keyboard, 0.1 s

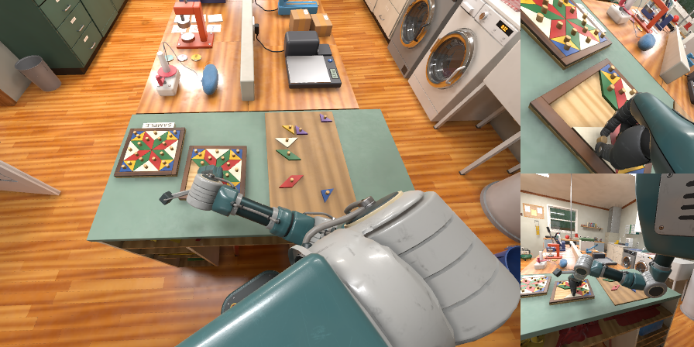R -170 657 318, 1 100 3, -23 -3 97, 1, tips 15 35 125, 16 58 126, 6 44 69, -10 41 61, -21 40 55. Base. Head -32 60. Camera 695, 0 87 49, 100 0 0

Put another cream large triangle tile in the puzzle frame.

> s1 x1
